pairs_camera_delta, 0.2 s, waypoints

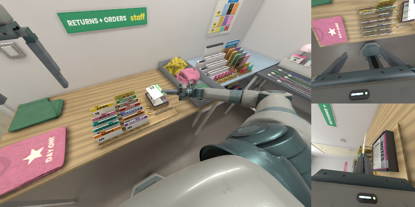R 55 -88 778, -97 -6 25, 16 64 75, 2. L -326 -36 277, 0 66 75, 89 -35 31, 128. Base. Camera 1463, 0 -66 -75

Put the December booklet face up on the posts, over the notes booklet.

R: position x=+4 y=+1 z=+2 rotation rx=+0.1 ry=+0.0 rz=+0.2 grip=-2 | L: position x=+0 y=+0 z=+0 rotation rx=+0.1 ry=+0.0 rz=+0.0 | base forward=+0 left=+0 turn_left=+0.0
